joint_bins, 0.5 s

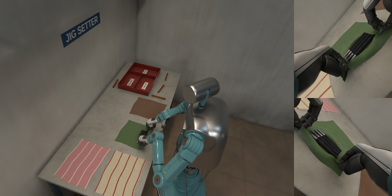R joints 26 24 -54 127 -1 -96 54, 392 -84 27, 0 0 -100, 100 6 -1, 0, tips 16 44 121, 20 57 124, 4 55 123. L joints 29 29 -56 128 4 -91 55, 398 95 30, 1 0 -100, -99 13 -1, 0, tips 16 -43 122, 21 -55 124, 4 -51 123. Torso joints 295. Base. Camera 168 943 1292, 20 -73 -66, -95 -31 6

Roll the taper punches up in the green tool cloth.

139 123 137 126 147 118 118 0 128 129 128 128 127 128 128 127 128 138 122 137 126 144 114 123 0 128 128 128 128 128 128 128 128 128 128 128 128 128
